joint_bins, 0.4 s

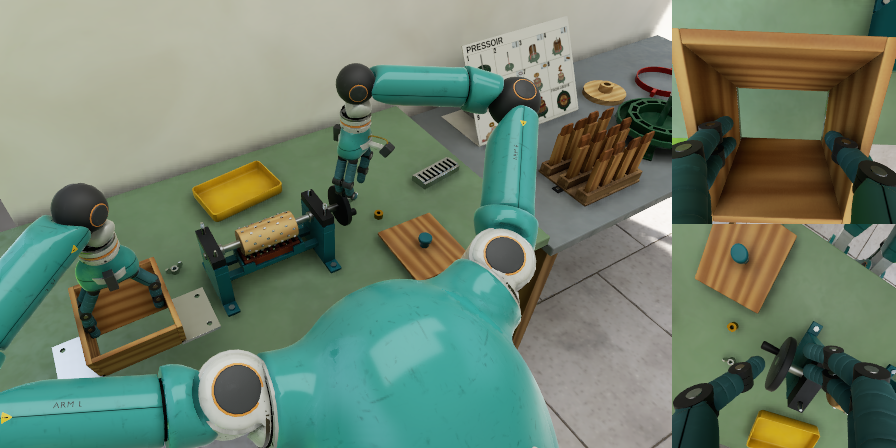R joints 140 76 -82 111 117 -97 -54, 452 -177 195, -1 -1 -100, -52 86 0, 37, tips 0 -28 145, 12 27 146, -12 27 146. L joints 146 108 -88 127 -62 101 -39, 369 321 187, 0 0 -100, -3 -100 0, 93, tips 0 51 150, 12 -60 150, -12 -58 150. Torso joints 330. Base. Camera -280 277 921, 62 -35 -70, -49 -87 -1

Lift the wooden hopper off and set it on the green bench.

131 101 123 104 126 131 186 76 128 128 128 128 128 128 128 128 128 91 157 110 151 94 90 105 255 128 128 128 128 128 128 128 128 128 128 128 128 128
